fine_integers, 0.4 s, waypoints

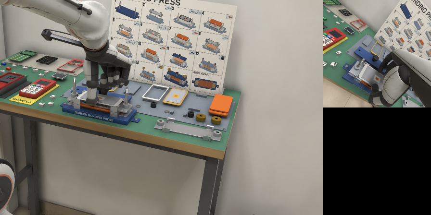R 552 -9 40, -1 -1 -100, 100 4 -1, 26, tips 23 34 156, 23 100 158, 9 63 95, -14 59 85, -30 57 77. Base. Camera -388 -464 523, 87 25 -43, 32 -94 9
55233,-850,3994,-21735,-22680,203,2617,2289,3399,15603,2322,10006,15762,914,6288,9524,-1392,5875,8485,-3033,5724,7656,0,0,0

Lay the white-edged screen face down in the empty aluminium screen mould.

55236,-794,3300,-21746,-22690,189,2333,2305,3569,15544,2343,9807,15708,916,6287,9534,-1404,5880,8503,-2998,5767,7599,-10,20,0
